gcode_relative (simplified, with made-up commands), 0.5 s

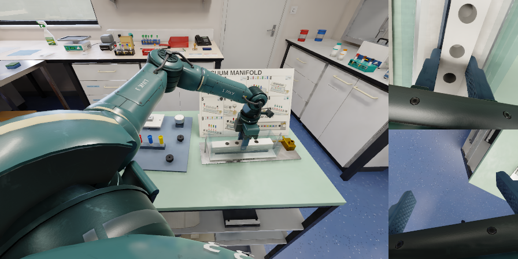R 397 -126 443, 0 0 -100, 0 100 0, 110. L 544 272 49, 0 1 -100, -63 -78 0, 34. Base. Head 47 40. Camera 87 63 514, 52 56 -64, 74 -68 0

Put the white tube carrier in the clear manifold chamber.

T2 G91 G1 X0.3 Y-0.3 Z-4.3 A-0.2 B-0.2 C0.4 S48.8
